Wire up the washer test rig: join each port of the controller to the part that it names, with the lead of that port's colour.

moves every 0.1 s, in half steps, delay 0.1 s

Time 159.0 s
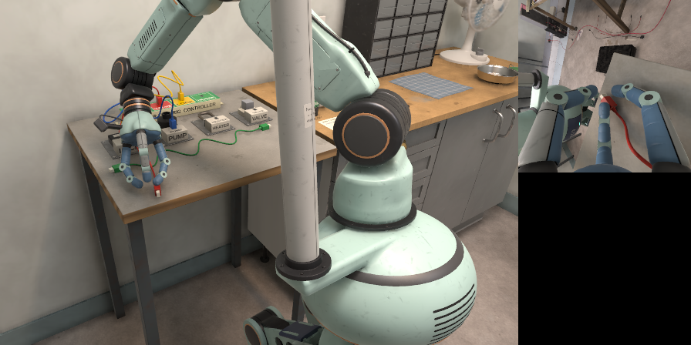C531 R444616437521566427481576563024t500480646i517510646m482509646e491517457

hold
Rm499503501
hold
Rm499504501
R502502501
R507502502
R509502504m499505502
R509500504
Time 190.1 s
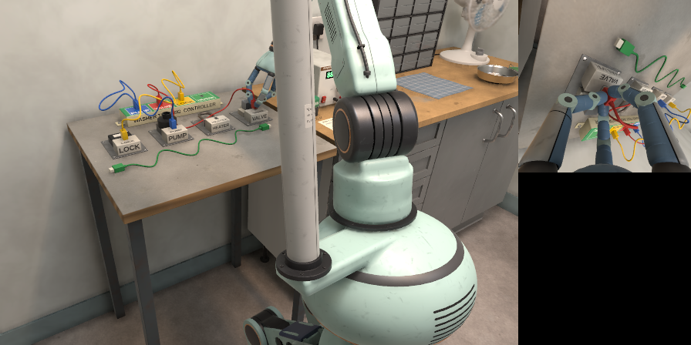C531 R504611540461589475426454450006t500496641i514506646m487505646e537509484

R498524499t500509494i474487482m526488482
R498526499
R498524499m525488483
Rt500508495
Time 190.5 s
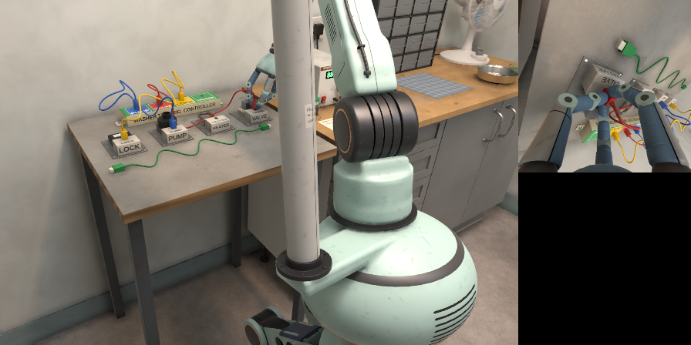C531 R504613540461589475427454450006t500497641i515506645m487505645e537509484

Ri474487483
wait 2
R495514497t500503498i486493493m513494493
R495508497t500499500i499500500m501500500
R493504498t500498500i502501500m498501500
R496498499t500496500i503502500m497502500
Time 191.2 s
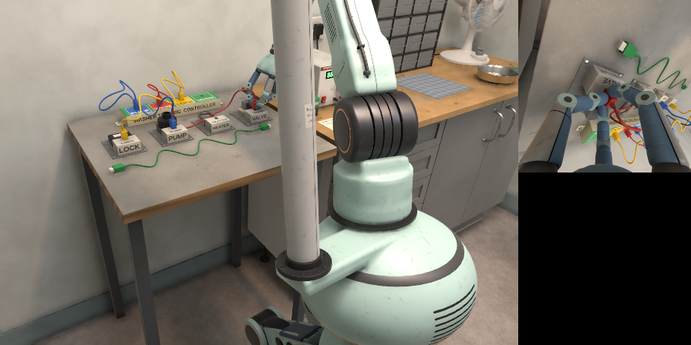C531 R504613540461589475427454450006t500497640i515505646m486504645e537509484

R498484501i502502500
R503468503i501502500m498502500
R515444508m500501500
R520426513500504500500t500497502i499501500
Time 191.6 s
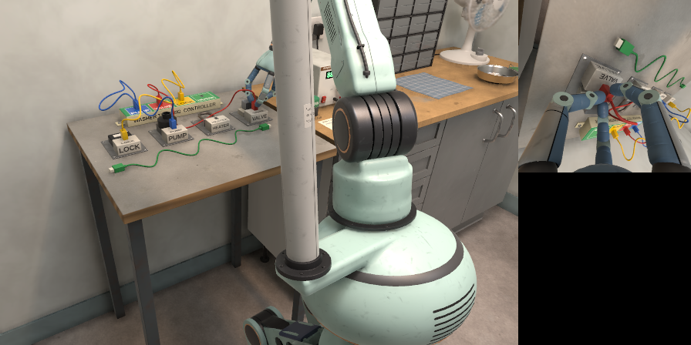C531 R504610541461589475426454451013t500493640i518507646m484506645e537508483

R508420500506528500500t500492504i499501500m499502501
R491424484509556502500t500490505i499502501m499503501
R479442470494570502500t500491504i500502501
R472462468476574505500t500494503m499502501
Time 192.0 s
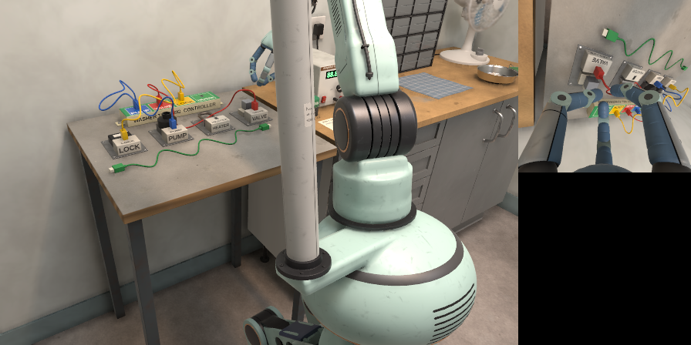C531 R506595542458589484420455460017t500488643i518508646m483507645e540498472

R463478463466572505500
R456484452462568506500t500498501
R450488441458564506500
R447492436456562506500
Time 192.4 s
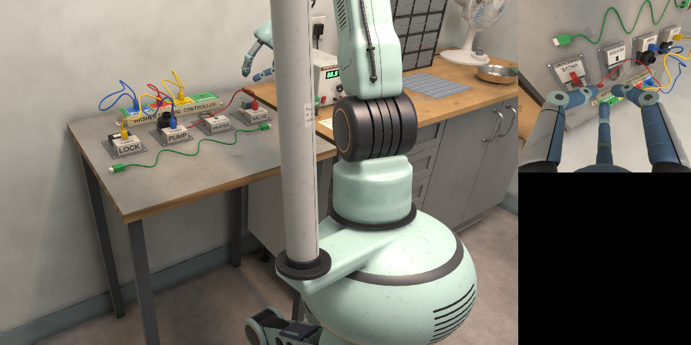C531 R497587533449586494416451522024t500481646i518510647m482510647e540492461

R443494431454558505500
R440496427451554503500
R438498426451552503500
R437498424451550501500
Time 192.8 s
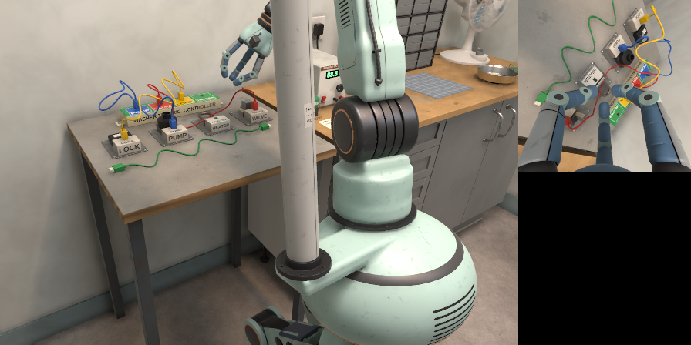C531 R485585517442581489438465570024t500480647i518510647m482510647e539488453

R437498422450546499500
R435500423449544497500
R433502425449542496500
R433504425446540494500
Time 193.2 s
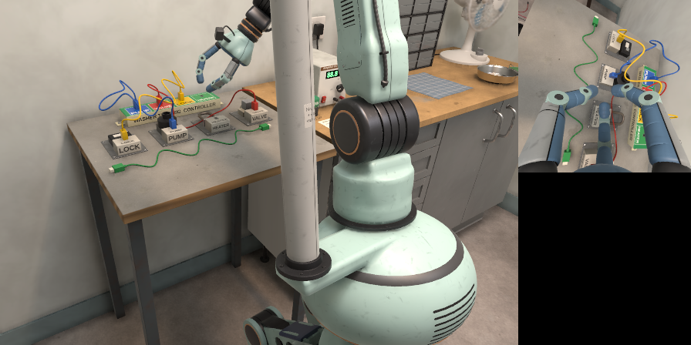C531 R472585502438577483465492593024t500480647i518510647m482510647e538487447

R429508424444542493500
R428512429443540489500
R427518431442540485500
R426526437441540483500
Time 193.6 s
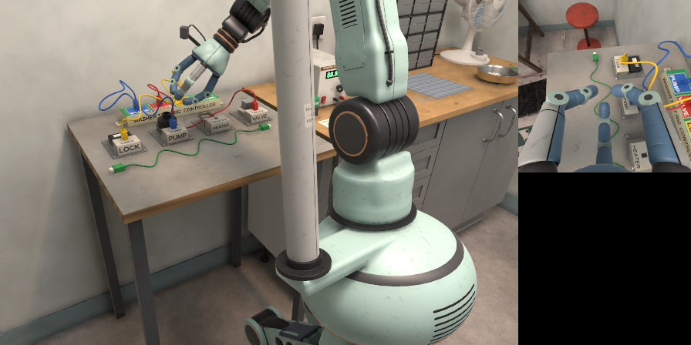C531 R455587484435570471500537593024t500480647i518510647m482510647e535487447

R429546447440542477500
R434566458438544472500
R445576476449538473500
R455576488460528476500
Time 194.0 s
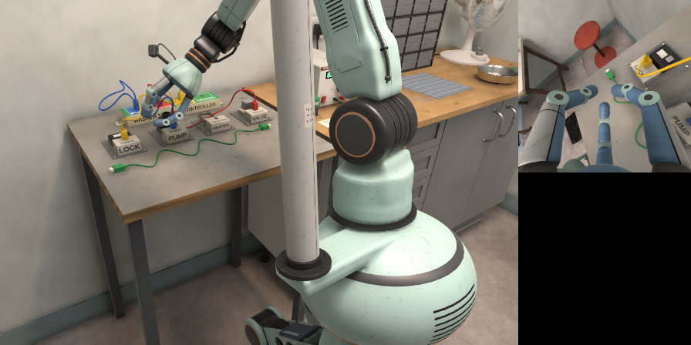C531 R442594472436567462530567567024t500480647i518510647m482510647e524493453

R469560492472518483500
R479538493485510492500
R490520494495504497500
R495510495
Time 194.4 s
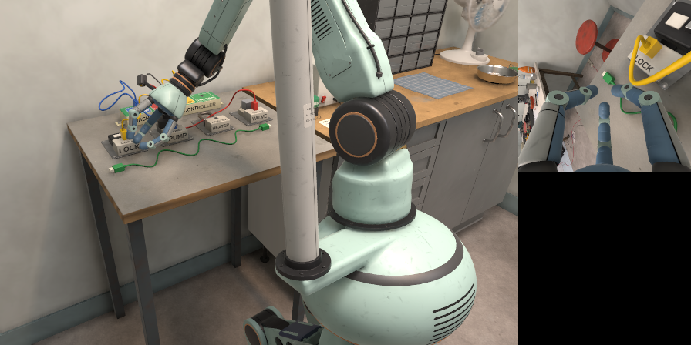C531 R433609469439565456552576539024t500480647i518510647m482510647e514501461

R498504499500500500500
hold
hold
hold
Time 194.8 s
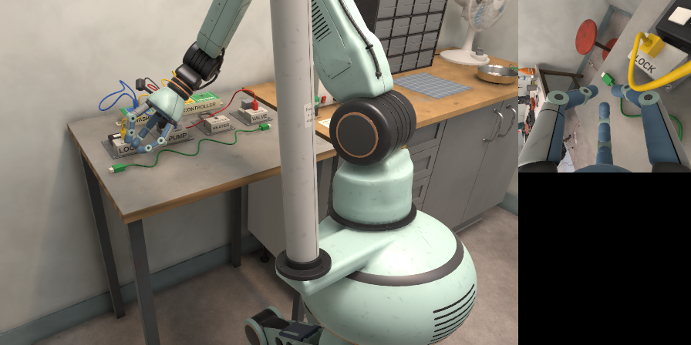C531 R432610468439566455553576539024t500480647i518510647m482510647e513502461

R490510493
R475522486500498500500
R466532481
R462536475500498500500
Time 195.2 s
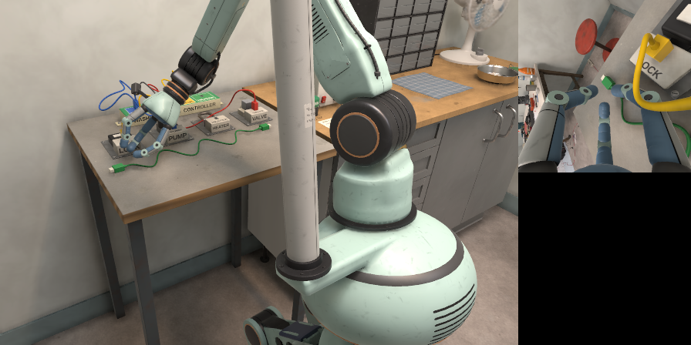C531 R429613466439566455553576539024t500480647i518510647m482510647e510503462

R467534478
R476526482
R487516491
R497512497
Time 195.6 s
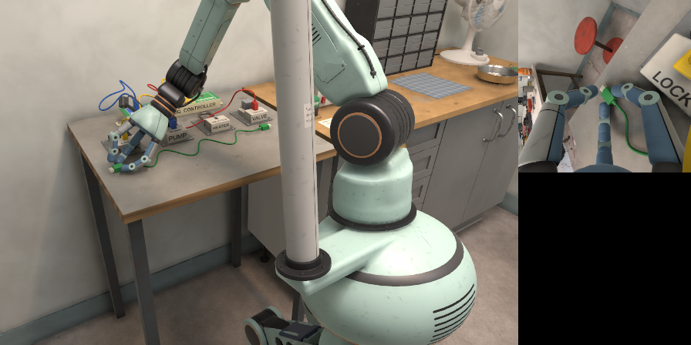C531 R422620462440566454553575539024t500480647i518510647m482510647e504508463

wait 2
Ri500503500m500502500
Rm500503500
Rt500505500i496500500m504500500
Ri492497501m506498501
Rt500505500
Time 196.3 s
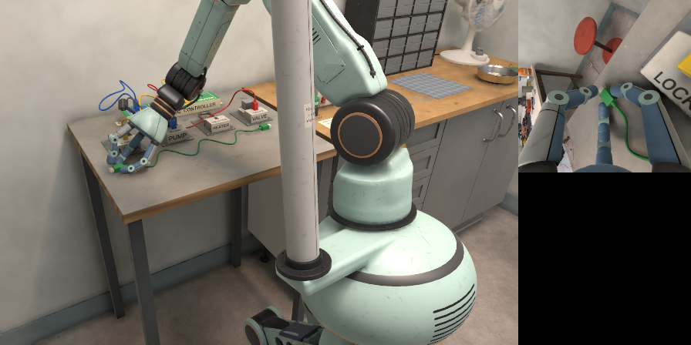C531 R422621462440565455552576539023t500481647i517508646m483508646e503509463

Rt500505500i500502500m500502500
Rt500503500i498501499m502501499
Rt500503498i491498496m509498496
Rt500507496i484493493m515494493
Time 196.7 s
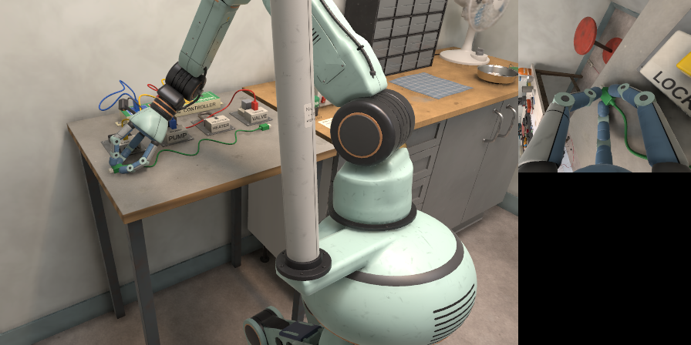C531 R422621462440566455552576539015t500487647i515506647m484507647e503509463

Rt500511493i478490488m521490488
Rt500510494i478490487m522490488
Rt500507496m522492488
Rt500505497i478493488m522493488
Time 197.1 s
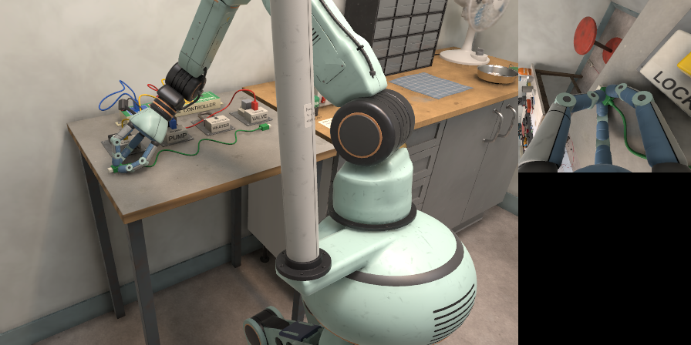C531 R422621462440566455553576539008t500493643i513503646m485504646e503509463

hold
R500502500
R500504500i478494487m522494488
hold
